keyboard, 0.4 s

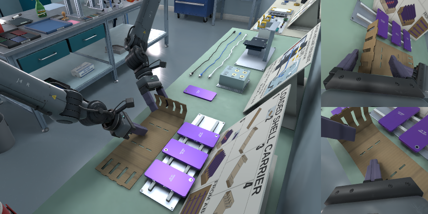R -81 565 572, 64 69 32, 45 -1 -89, 0. L -16 532 677, 44 64 -62, -49 -41 -77, 90. Base. Camera 586, -2 62 78, 100 3 0

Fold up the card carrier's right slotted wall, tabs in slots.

L> a7 r2 s9 k13 j8
